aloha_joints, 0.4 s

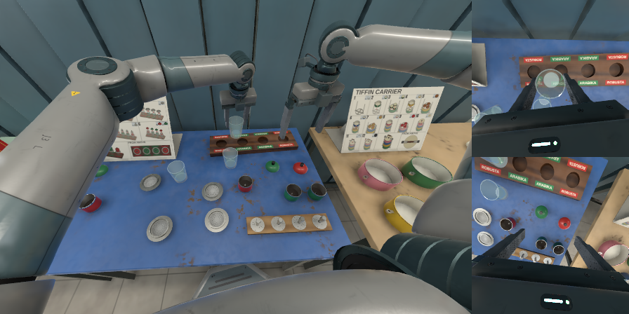R joints 116 61 -104 120 104 -92 57, 498 -338 238, 0 0 -100, 0 -100 0, 128. L joints 98 -6 -99 66 88 -80 73, 694 -149 163, 24 0 -97, 0 -100 -1, 66. Torso joints 673. Base. Head -13 49. Camera 132 -21 595, 64 -15 -76, -22 -97 0
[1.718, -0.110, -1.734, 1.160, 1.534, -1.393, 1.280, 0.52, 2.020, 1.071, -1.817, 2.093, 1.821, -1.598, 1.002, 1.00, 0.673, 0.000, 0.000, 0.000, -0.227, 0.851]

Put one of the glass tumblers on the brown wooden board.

[1.643, -0.224, -1.748, 0.963, 1.490, -1.351, 1.210, 0.46, 2.020, 1.069, -1.816, 2.094, 1.822, -1.598, 1.004, 1.00, 0.673, 0.000, 0.000, 0.000, -0.227, 0.851]
